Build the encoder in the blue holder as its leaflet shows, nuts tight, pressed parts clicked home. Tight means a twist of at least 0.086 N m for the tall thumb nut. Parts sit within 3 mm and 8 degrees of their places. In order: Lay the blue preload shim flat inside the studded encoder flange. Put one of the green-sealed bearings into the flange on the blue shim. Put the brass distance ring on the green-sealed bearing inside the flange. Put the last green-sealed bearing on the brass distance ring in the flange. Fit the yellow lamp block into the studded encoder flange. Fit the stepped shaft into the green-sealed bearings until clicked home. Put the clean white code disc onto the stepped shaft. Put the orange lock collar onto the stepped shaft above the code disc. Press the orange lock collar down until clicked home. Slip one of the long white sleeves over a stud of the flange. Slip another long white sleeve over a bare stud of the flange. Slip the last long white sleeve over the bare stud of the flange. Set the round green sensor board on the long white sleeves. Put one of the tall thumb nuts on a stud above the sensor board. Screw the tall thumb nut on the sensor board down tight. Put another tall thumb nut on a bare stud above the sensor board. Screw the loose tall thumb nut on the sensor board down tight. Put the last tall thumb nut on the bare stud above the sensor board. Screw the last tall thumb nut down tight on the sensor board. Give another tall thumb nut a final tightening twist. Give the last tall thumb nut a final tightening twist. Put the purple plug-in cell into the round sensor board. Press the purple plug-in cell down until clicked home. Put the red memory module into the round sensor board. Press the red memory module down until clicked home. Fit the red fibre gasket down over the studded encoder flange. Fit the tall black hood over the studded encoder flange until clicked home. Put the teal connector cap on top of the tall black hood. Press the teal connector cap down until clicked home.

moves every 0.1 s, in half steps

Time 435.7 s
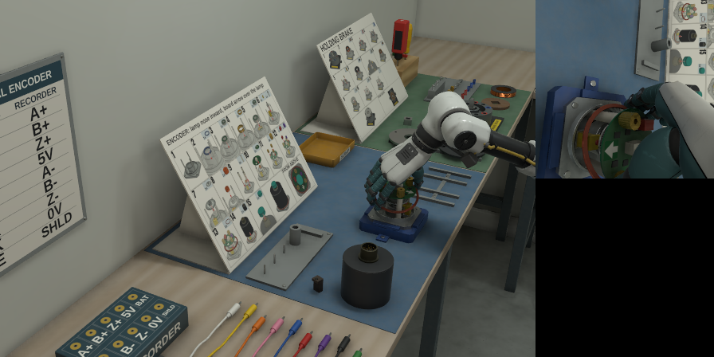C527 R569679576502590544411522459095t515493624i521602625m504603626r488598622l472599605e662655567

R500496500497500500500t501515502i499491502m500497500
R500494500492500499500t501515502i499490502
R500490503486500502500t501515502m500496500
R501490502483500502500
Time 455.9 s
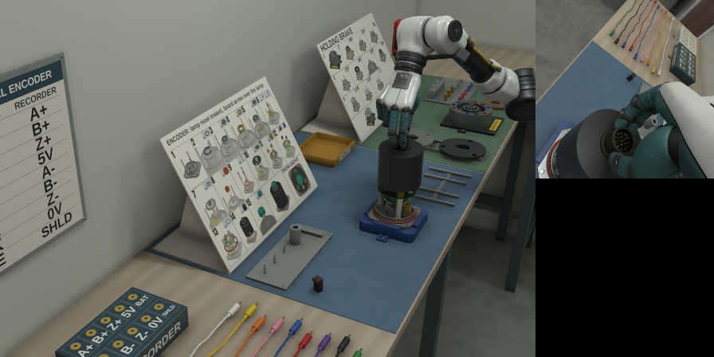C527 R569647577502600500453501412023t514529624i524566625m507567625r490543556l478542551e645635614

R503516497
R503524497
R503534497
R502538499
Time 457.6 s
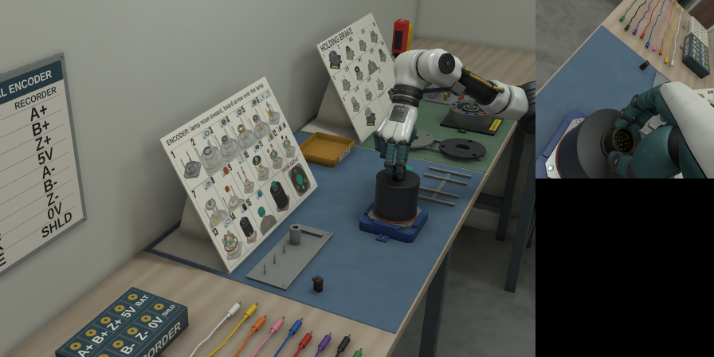C527 R569664577502600499453500412022t515529624i523566625m505566624r490543556l478542551e651641610

R502506499
R502512499t505541480i497477491
R502518499
R502522499
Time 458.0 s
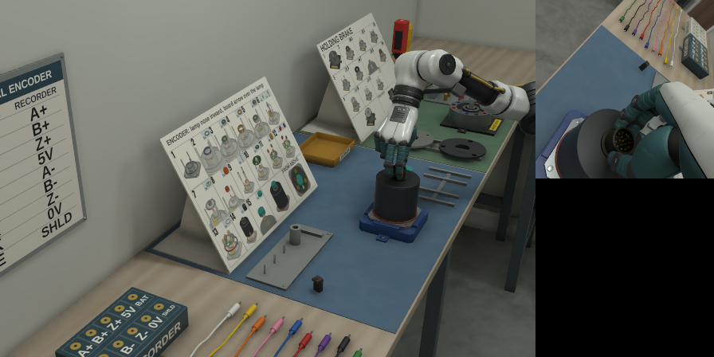C527 R569665577501600499453500412022t515529624i523566625m504565624r490543556l478542551e651642609

R502526499
R502528499t505541479i498479492m501481491
R503530500
R503528500
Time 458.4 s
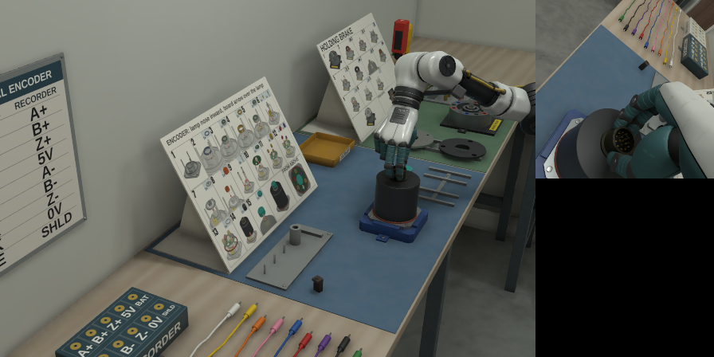C527 R569665577500600499453499412022t516528624i524565625m506565624r490543556l478542551e652642609

R503522500
R503516500
R503508500
R503500500
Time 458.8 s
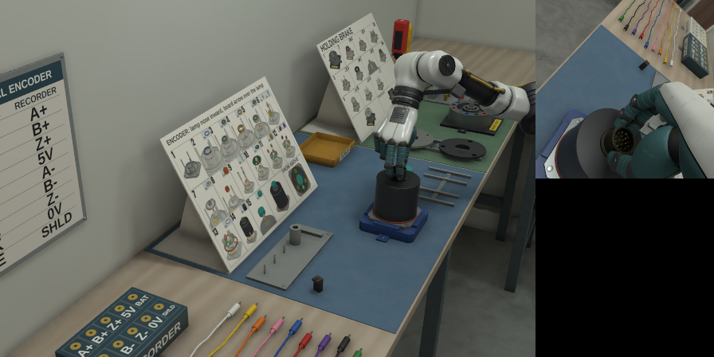C527 R569665577501600499453500412022t516529624i524566625m506565624r490543556l478542551e652642610

R503494497
R503488497
R503488497
R503488497
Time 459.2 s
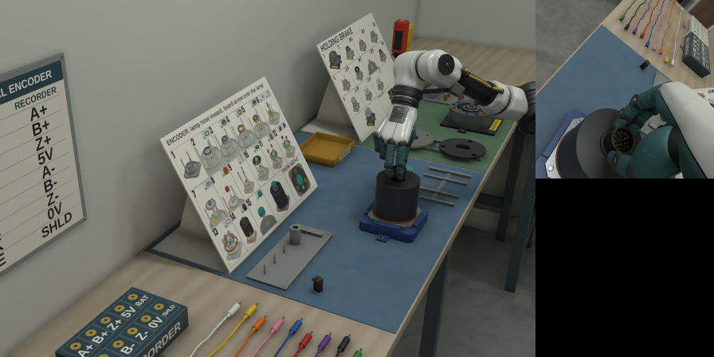C527 R569665577502600499453500412022t516529624i524566625m506565625r490543556l478542551e652642610

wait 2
Rt502523493i498489497m500489496
Rt500501500i500499500m500499500
Rt500498500i500502500m500502500
Rt500497500i500504500m500504500
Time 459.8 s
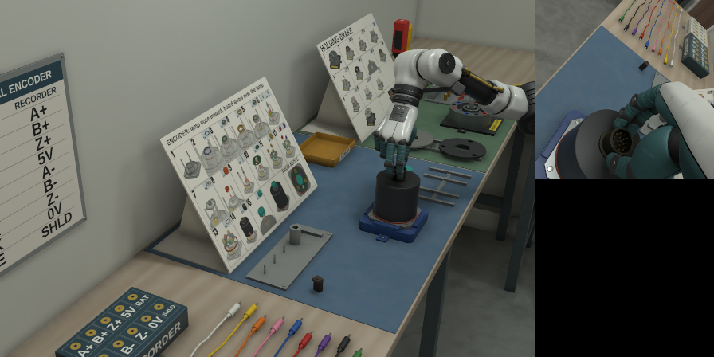C527 R569664577502600499453500412027t516526624i524568625m506567625r490543556l478542551e651641610

Rt500489500i500510500m500510500r500499502l500499501
Rt500487500i500512500m500513500r500498504l501498505
Rt499492500i500506500m500507500r500499503l500499504
Rt499498500i499501500r500499506l501498504
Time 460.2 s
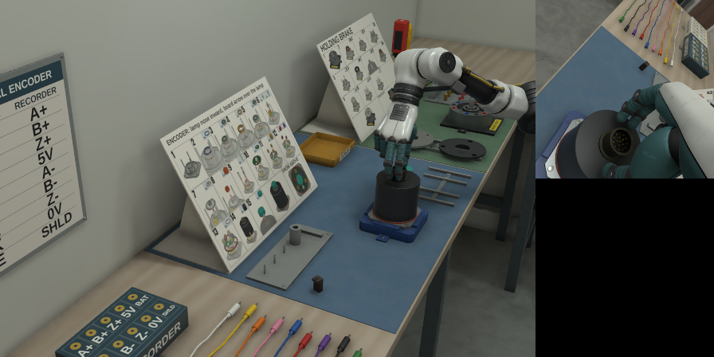C527 R569663577502600500453501412049t516515624i524579625m506579625r490541560l478540554e651641610

Rl501499504
R502498499t500501500m500499500r500499505l501500504
R502488499r500500502
R502472499r500500502
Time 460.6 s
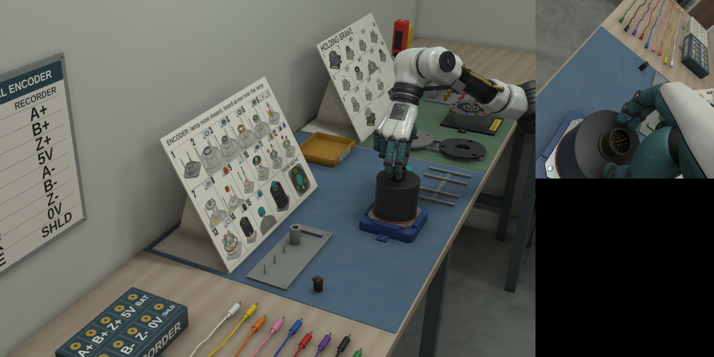C527 R569663577502600500453501412047t515516624i523577625m506578625r490540565l479539559e651641610

R504460505l500500501
R506460516500496500500
R510470533500492500500
R518484554500488500500
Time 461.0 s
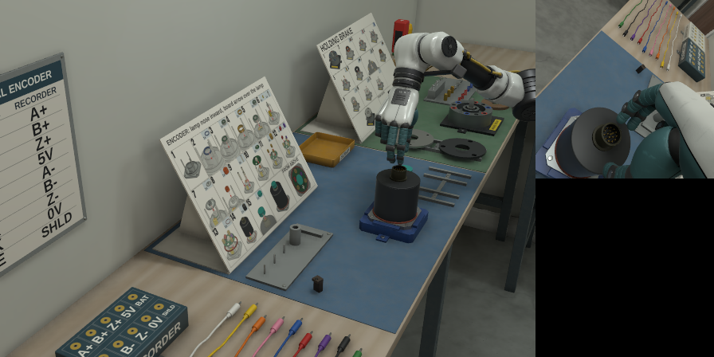C527 R570656582502600500456501410047t515516624i523577625m506577625r490540566l478539560e650636616

R523506572500482500500
R529526591498478501500
R531542603498474501500
R534550609500474500500
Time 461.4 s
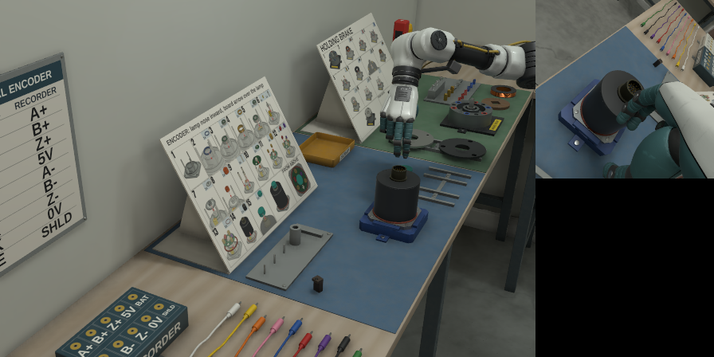C527 R576663602501600500472500404047t515516624i523577625m506577625r490540566l478539560e657624634

R535554610501474502500
R535558613501472502500
R533556611501472502500
R531554606500474500500
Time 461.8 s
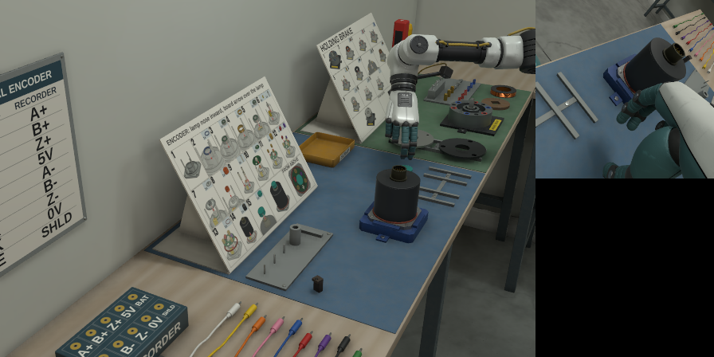C527 R583675626500600500490500400047t515516624i523577625m506577625r490540566l478539560e660617640

R527546588500478500500
R522540571500482500500
R515532545501488502500
R510530523503492500500
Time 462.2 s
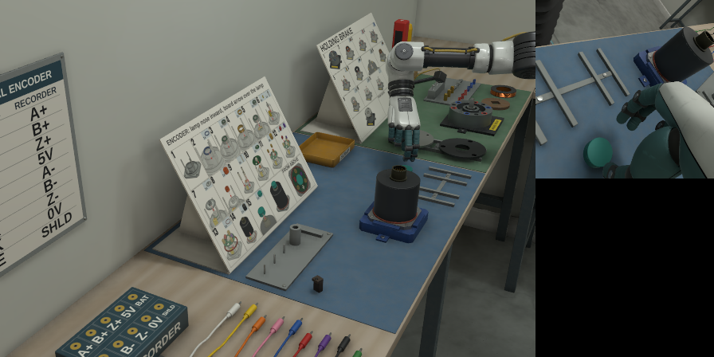C527 R586683639500600499501499400047t515516624i523577625m506577625r490540566l478539560e656619637

R507524508
hold
hold
R500496497500500500500
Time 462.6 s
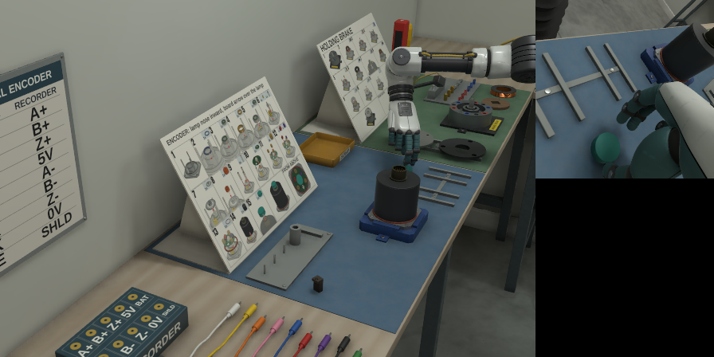C527 R587686640500600500503500400047t515516624i523577625m506577625r490540566l478539560e654621635

hold
R503496497
hold
hold
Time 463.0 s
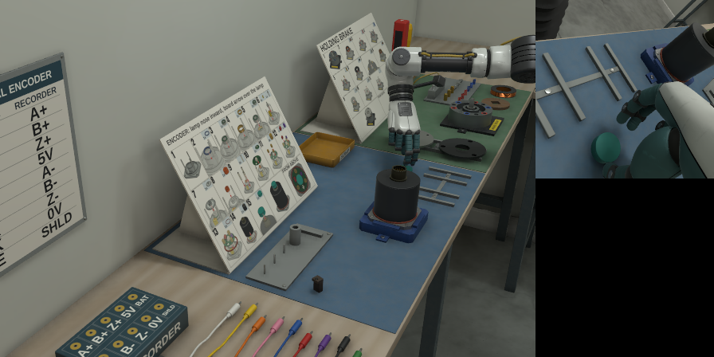C527 R587686640500600500503500400047t515516624i523577625m506577625r490540566l478539560e654621635

R500510497
R500524497501500502500
R499532496
R500530497
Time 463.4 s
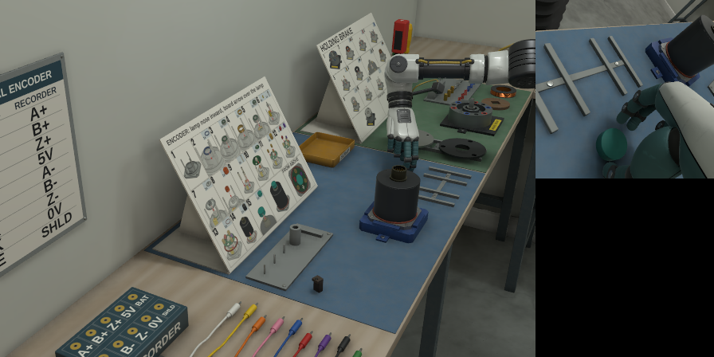C527 R586692640500600500503500400047t515516624i523577625m506577625r490540566l478539560e652623632

R502524496
R503514497
R503504497
hold
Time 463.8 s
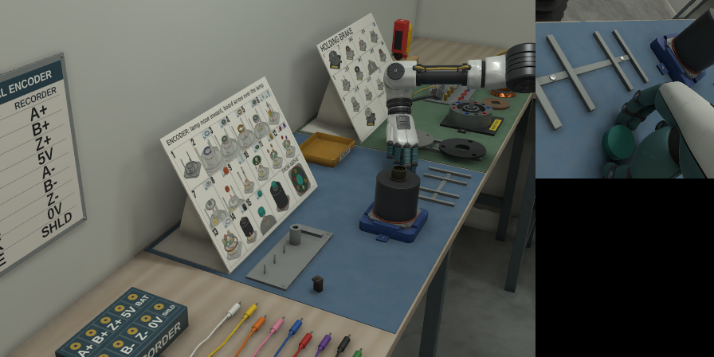C527 R586695640500600500503500400047t515516624i523577625m506577625r490540566l478539560e650624630

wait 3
Rt500505500i500495500m500495500
hold
Rt500505500i500495500m500495500
Rt500504500i500495500m500495500
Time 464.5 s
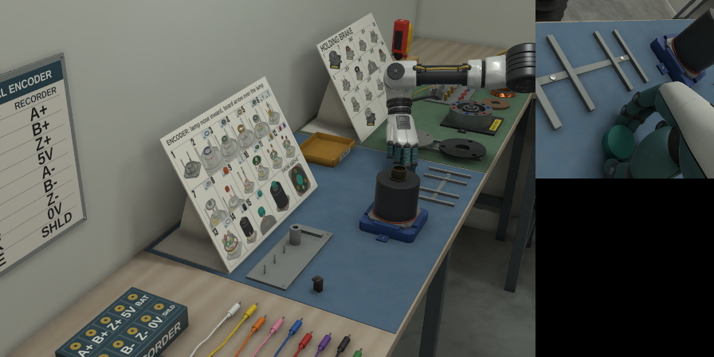C527 R586695640500600500503500400037t515520624i523572625m506573625r490540566l478539560e650625630

Rt500504500i500495500m500495500
Rt500504500
Rt500505499i500499499m500499499
Rt501510498i500497499m500497499r500500497l501500498
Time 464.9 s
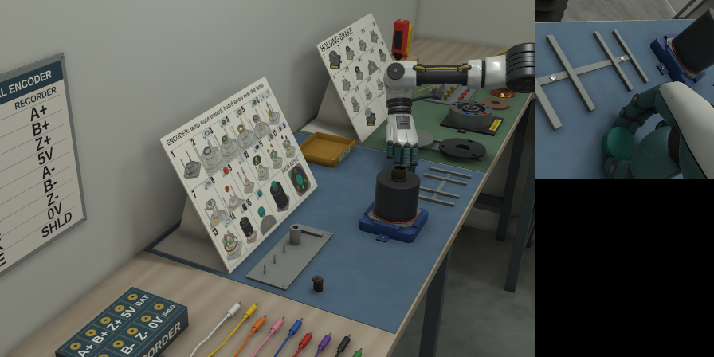C527 R586695640500600500503500400033t515521625i524569626m506569625r490540566l478539560e650624630

Rt501515496i499494498m500495498
Rt501513497m500494498r500500497l501500497
Rt501513497i499491499m500492498r500500497l501500497
hold
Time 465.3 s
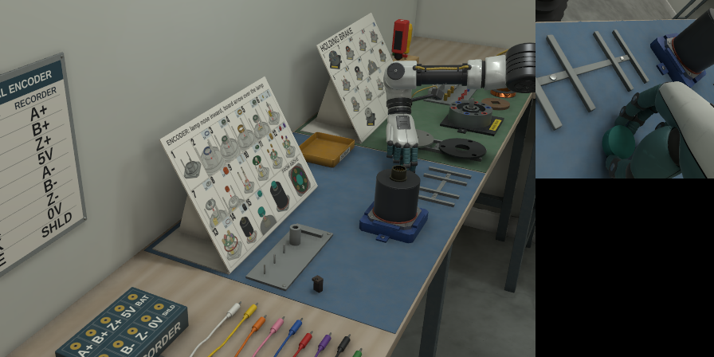C527 R586695640500600500503500400031t515524624i524570625m506570625r490540563l479539556e650624630

R503488497r500500497l500500498
R502470496i499492498r500500497l500500498
R499454490500502500500
R495446476500504500500t501514497r500501497l500501498
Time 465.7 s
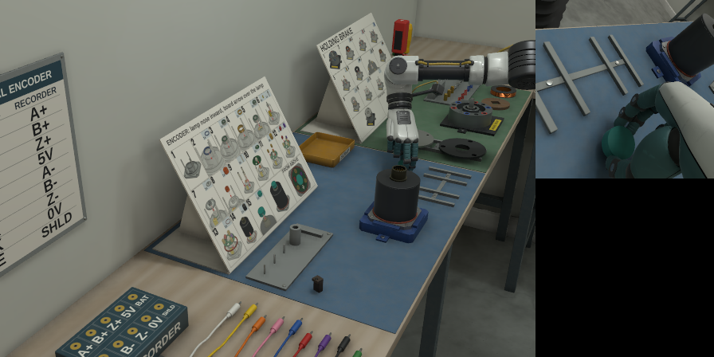C527 R586690639500600500502500400031t515524624i524569626m506569625r490540559l479539554e653623632

R492444454500506500500
R485444431500510500500
R478442411500514500500r500501499l500501499
R473436396498516501500
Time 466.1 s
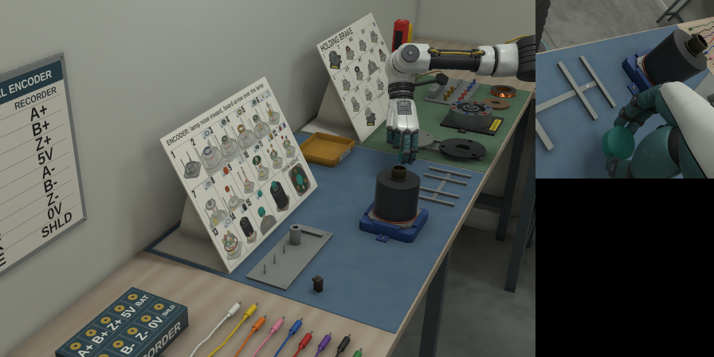C527 R583679627500600501495501400031t515523624i524569626m506569625r490541557l478541552e658621637

R469432389498518501500
R470430386500518500500r500501499l500501499
R470430386499518498500
R470430386497518500500
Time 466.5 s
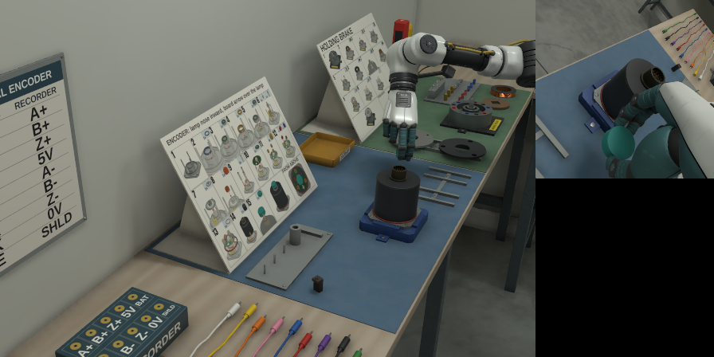C527 R577665604500600501483501401031t515523624i524569626m506569625r490542556l478542551e656624633

R471436390498518501500
R473448399500516500500
R478464413500514500500
R483480435500510500500
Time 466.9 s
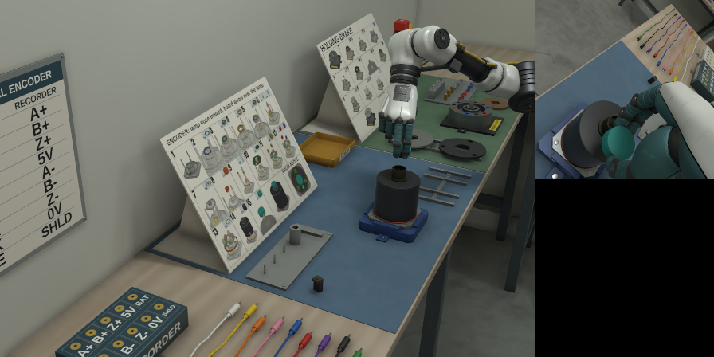C527 R571655583500600500472500404031t515523624i524569626m506569625r490542556l478542551e648634618

R490496455500506500500
R495512476
R499516490
R502508496
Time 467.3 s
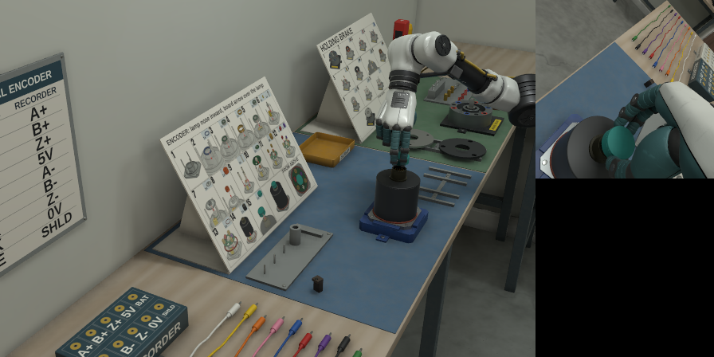C527 R569657577500600500469500405031t515523624i524569626m506569625r490542556l478542551e646638611

hold
hold
hold
R502502499500502503500
R502508499498502504500
